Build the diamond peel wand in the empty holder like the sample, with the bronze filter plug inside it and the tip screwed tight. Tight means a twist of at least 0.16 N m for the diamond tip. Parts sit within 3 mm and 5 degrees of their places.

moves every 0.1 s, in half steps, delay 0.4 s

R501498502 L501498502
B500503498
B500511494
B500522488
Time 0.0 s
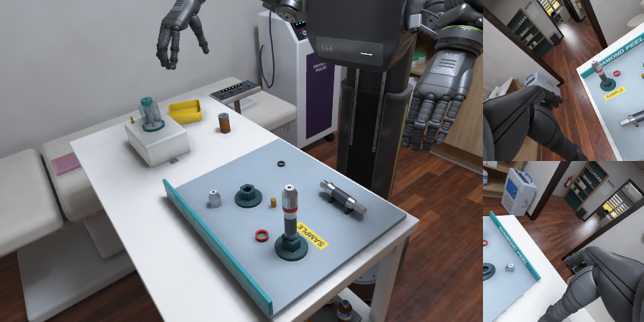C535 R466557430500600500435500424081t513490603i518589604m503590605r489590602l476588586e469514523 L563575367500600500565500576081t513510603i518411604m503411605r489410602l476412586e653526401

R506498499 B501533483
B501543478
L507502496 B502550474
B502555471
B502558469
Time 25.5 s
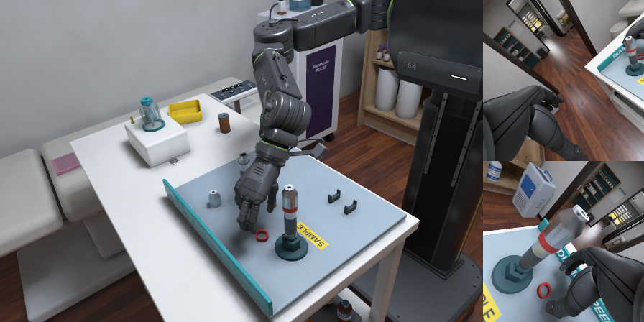C535 R497619368497600501436499423051t512507604i519571605m505571605r492534555l482533550e513566461 L574575327500600500582500558081t513510603i518411604m503411605r489410602l476412586e669527339

R499514503t500506500i500495500m500495500 Le496488498
R500528504
R500540504i500495500
R500542504t500504500i500495500m500496500
R499534503t500504500i500495500m500496500
R501524502t500504500i500496500m500496500
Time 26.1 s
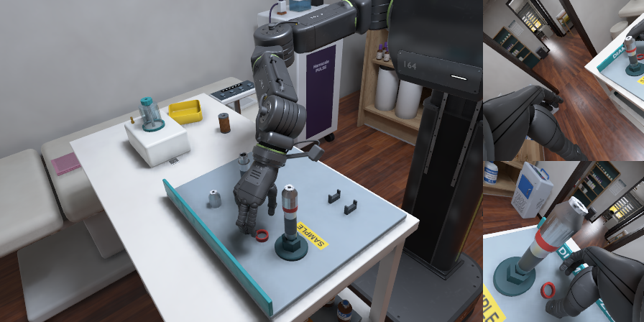C535 R497621368500600500435500424046t512510604i519568605m505568605r492534555l482533550e514567461 L574575327500600500582500558081t513510603i518411604m503411605r489410602l476412586e669526339

R502514503t500504500i500496500m500496500
Rt500504500i501496500m500496500
Rt500504500i501496500m500496500
Rt500504500i500496500m500496500
R499498503t500504500i500496500m500496500
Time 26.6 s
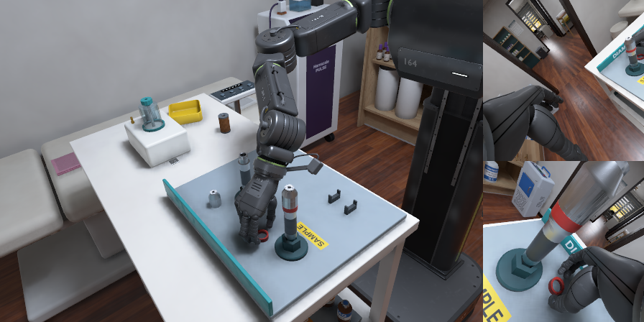C535 R497628368500600500435500424033t512516604i519561605m505562605r492534555l482533550e515570461 L574575327500600500582500558081t513510603i518411604m503411605r489410602l476412586e669526338

Rt500504500i500496500m500496500
Rt500499500i500495500m500501500
Rt500504499i499499500m500499500
Rt501510498i499498499m500497499r500500498l501500499
Rt501512498i499498499m500496499l501501498
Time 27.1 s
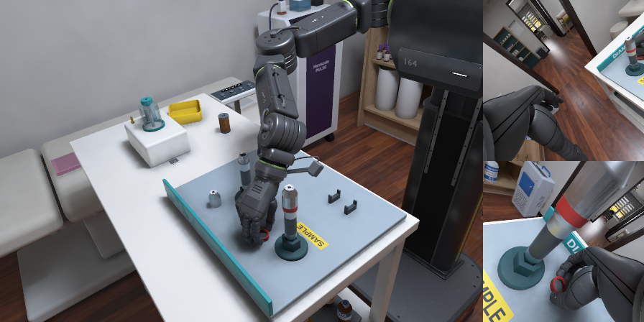C535 R497629368500600500435500424023t513521605i520555605m505557605r492534555l482533550e515570461 L574575327500600500582500558081t513510603i518411604m503411605r489410602l476412586e669526338

Rt501507499m500498499r500500497
Ri499496499m500497499l501500498
Rt501508498i499495499m500496499r500500498l500500498
Rr500500498
Rt501510497i500494498m500494498r500500498l500500498
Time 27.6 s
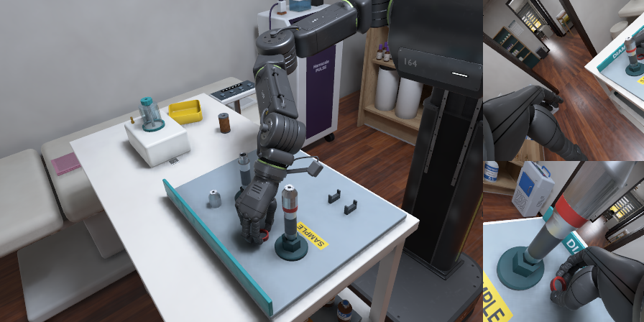C535 R497629368500600500435500424021t513522605i520555605m505557605r492534553l482533548e515570461 L574575327500600500582500558081t513510603i518411604m503411605r489410602l476412586e669526339

R500488504r500500498
R500466507
R497442518t501511498r500501498l500501498
R492422542
R488410563t501512497r500501498e471450561
R482404580t501513496i499494498m499494498l500501499e470448576
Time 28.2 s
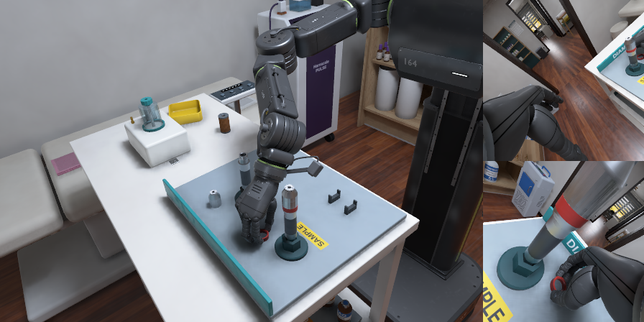C535 R497628368500600500435500424020t513522604i520554605m506556605r492534550l482533545e514569461 L574575327500600500582500558081t513510603i518411604m503411605r489410602l476412586e669526338

R482402587t501514496i499493498m499493498r500501499e474446585
R481402590e478450589
R482406592e484454584
R483408589e490458582
R485428576e495468570
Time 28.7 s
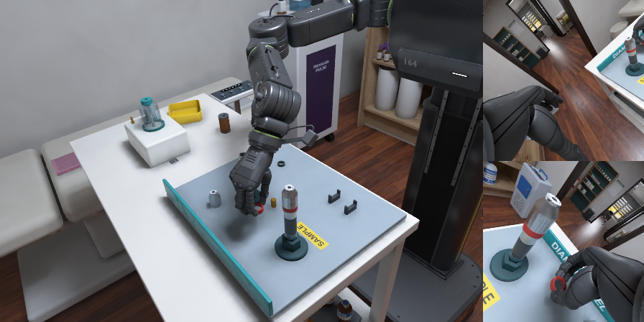C535 R495612378499600499435499424020t513523604i521554605m505556605r492535547l482535543e509560474 L574575327500600500582500558081t513510603i518411604m503411605r489410602l476412586e669526338

R488468558
R492496537
R496508521
hold
hold
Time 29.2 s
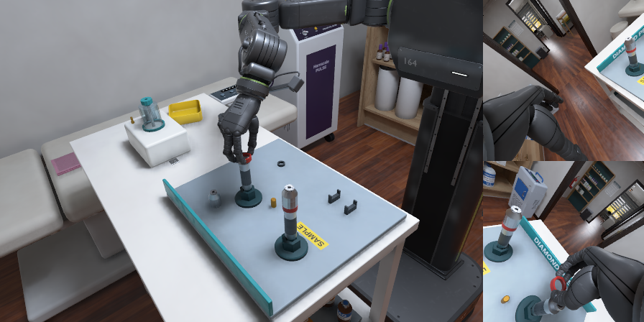C535 R491595395499600499435499424019t513523604i521554605m505556605r492536547l482535543e507553490 L574575327500600500582500558081t513510603i518411604m503411605r489410602l476412586e669526338

hold
hold
R503500501501500502500
R504504502502500503500
R505508501501500506500
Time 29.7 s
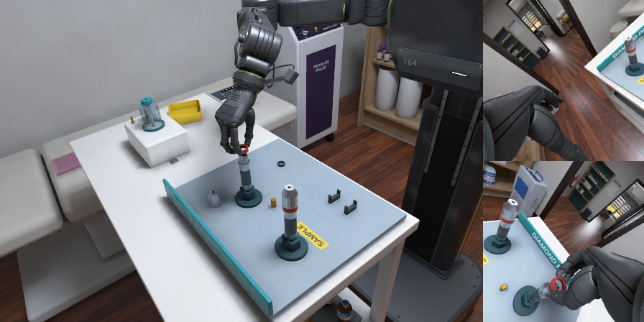C535 R490596398500600500435500424019t513523604i521554605m505556605r492536547l482535543e507553492 L574575327500600500582500558081t513510603i518411604m503411605r489410602l476412586e669526338

R504510502
R504512502502500503500
R502514503
R502514503
R501514502
R501514502
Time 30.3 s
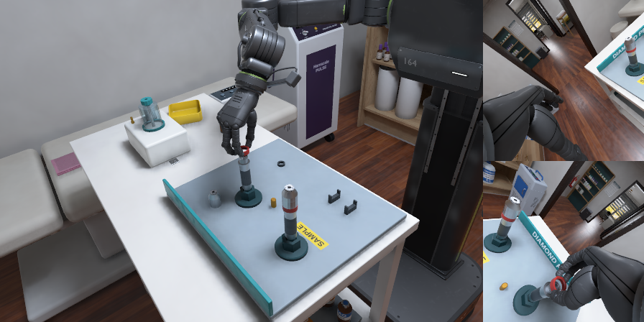C535 R491597398497600501435499424019t513523604i521554605m505556605r492536547l482535543e507554492 L574575327500600500582500558081t513510603i518411604m503411605r489410602l476412586e669526338

R501514502
R501514502
R501514502
R502512503
hold
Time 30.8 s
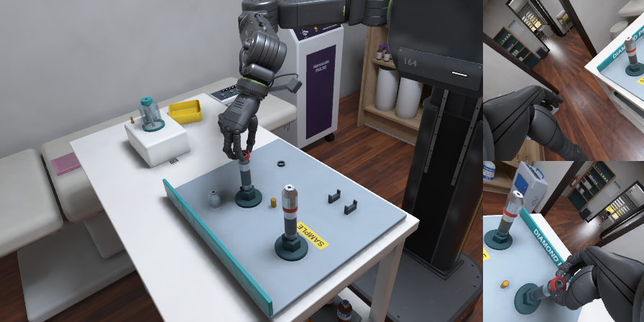C535 R491600398497600502435499424019t513523604i521554605m505556605r492536547l482535543e507555491 L574575327500600500582500558081t513510603i518411604m503411605r489410602l476412586e669526338

hold
hold
R501500502t501507498i499496499m500496498
R501498502t500501500i500499500m500499500
R501496502t500499500i500501500m500501500
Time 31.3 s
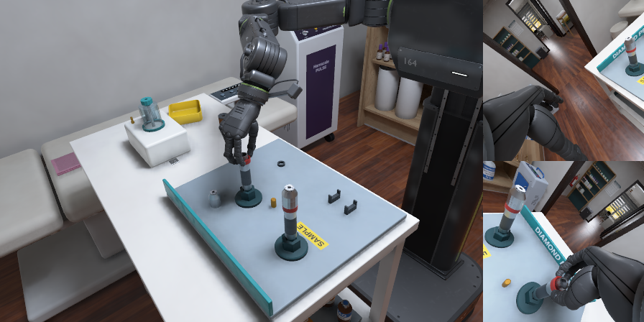C535 R491603398497600502435499424019t513523604i521554605m505556605r492536547l482535543e507556491 L574575327500600500582500558081t513510603i518411604m503411605r489410602l476412586e669526338

R501492502t500499500i500502500m500502500
R506476499498508501500t500499500i500503500m500503500
R515464494497518502500t500498500i500503500m500503500
R543488479493534504500t500494500i500507500m500506500r500499502l500500501e502480460
R567528465491550505500r500499505l500498505e506474427
R574570461491558508500r500499505l500499504e511474405
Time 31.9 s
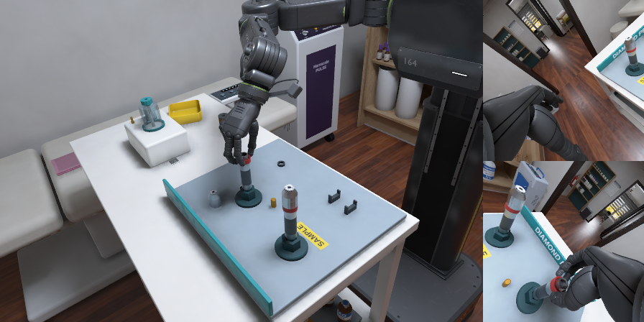C535 R491602398497600502434499425024t512520604i521556605m505558605r492536547l482535543e507556491 L574575327500600500582500558081t513510603i518411604m503411605r489410602l476412586e669526338

R566590466491562508500i499502500r500499503l501498503e518482392
R543588479491554508500r500500502l501499502e520490404
R524574490492542507500r500500502l501499502e517496430
R509548499495526503500l500500502e511500456
R504524502r500500502
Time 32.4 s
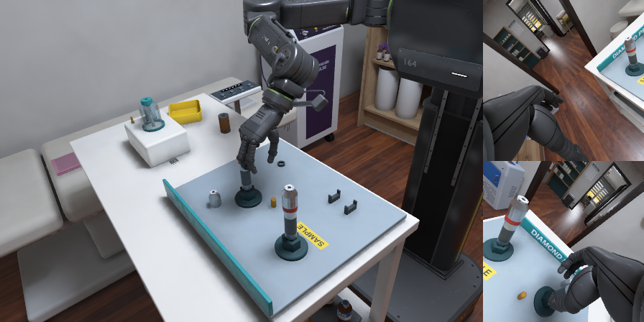C535 R502608392493600498414493449036t512515604i521563605m505564605r492534552l482533547e508552478 L574575327500600500582500558081t513510603i518411604m503411605r489410602l476412586e669526339

Rl500500501
hold
hold
hold
R500514504t500505500i500496500m501495500e504496491
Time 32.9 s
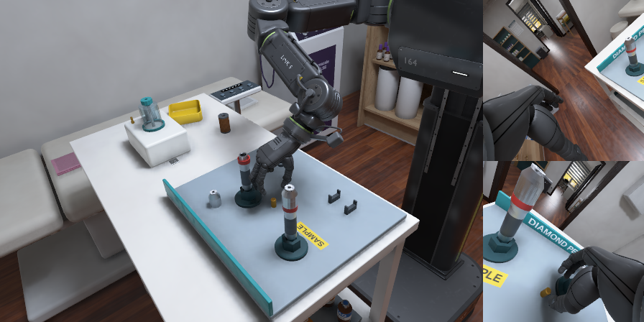C535 R505618390490599497406490467037t512514604i520564605m505564605r492534555l482533549e510551469 L574575327500600500582500558081t513510603i518411604m503411605r489410602l476412586e669525338

R499530505e505492488
R499540505t500505500i500496500m500495500e508488479
R500540504t500504500i500496500m500495500e509488476
R500534504t500504500i500496500m500495500
R500524504t500504500i500496500m500495500
Rt500505500i500496500m500495500
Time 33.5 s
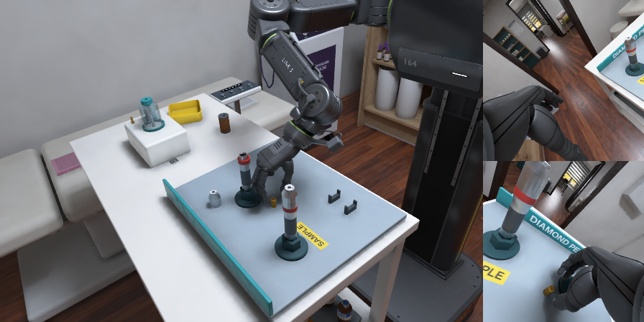C535 R504622390490599497406490467028t512519605i520560605m506559605r492534555l482532550e511550467 L574575327500600500582500558081t513510603i518411604m503411605r489410602l476412586e669526339

R501506502t500504500i500496500m500495500
Rt500505500i500496500m500495500
R501500502t500505500i500496500
Rt500505500i500496500
Rt500501500i500499500
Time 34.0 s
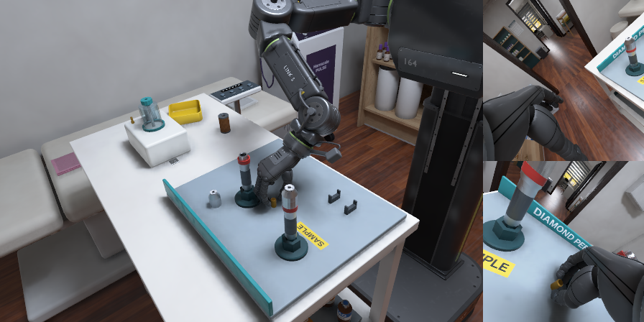C535 R504627390491599497406490467015t513525605i520554605m505551605r492534555l482532550e512550465 L574575327500600500582500558081t513510603i518411604m503411605r489410602l476412586e669526338

Rt500505498i500498499m500496498r500500499
Rt501507497r500500497l500500498
Rt501507498i499497499m500496499l501500498
hold
R499484503i499496499r500500498l501500498
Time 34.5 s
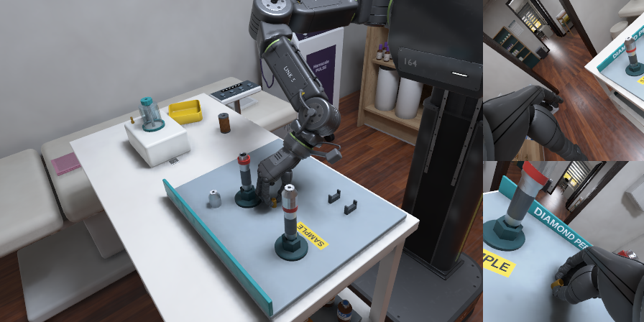C535 R505627390490599497406490467007t513529605i520550605m505548605r492534555l482532550e512550464 L574575327500600500582500558081t513510603i518411604m503411605r489410602l476412586e669526338

R499456503t500506498r500500498
R499420503t500507498m499497499r500500498l500500498e505438509
R502388503r499500498l500500498e512408512
R493368509500494500500r499500498e509402532
R476362519500482500500t500508497i499495498m500497498r500501498l500501499e503414561
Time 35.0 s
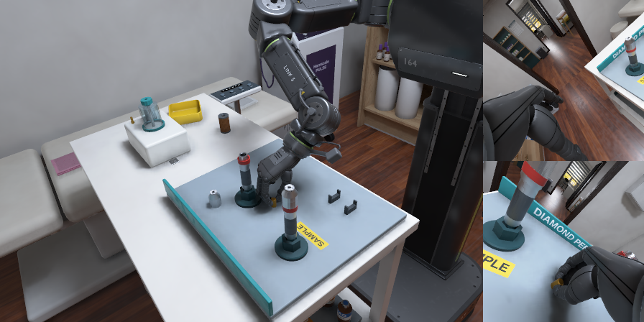C535 R504625390490599497406490467005t513530604i520550605m506546605r492534551l483532547e512549465 L574575327500600500582500558081t513510603i518411604m503411605r489410602l476412586e669526338

R453372530500466500500m500496498l500501499e492444593
R431394541500452500500t500509497
R428430543500450500500r500501499l500501499
R441474535498458501500
R462504522498474501500
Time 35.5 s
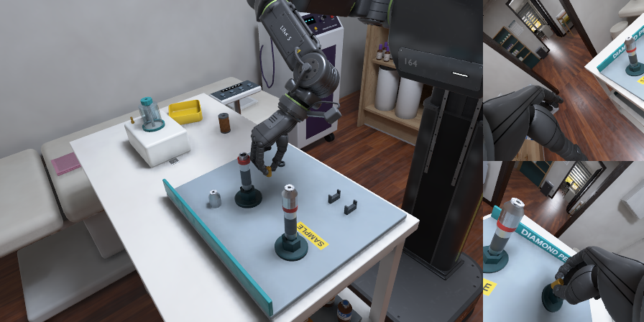C535 R501601392491599496409490459004t513531604i520550605m505545605r492535549l482533544e512532474 L574575327500600500582500558081t513510603i518411604m503411605r489410602l476412586e669526338

hold
R494508506
R499502503500498500500
Rr499501499l500501499
hold
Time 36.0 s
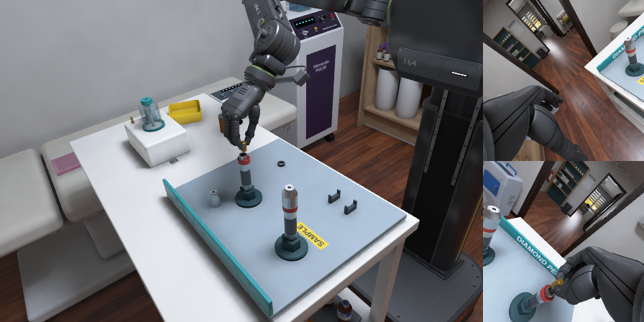C535 R490594398492599493422490438004t513531604i520550605m505545605r492535548l482534543e510533489 L574575327500600500582500558081t513510603i518411604m503411605r489410602l476412586e669526338

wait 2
R503500505
R504502507
R504504507498500501500
R504506507
R503508505
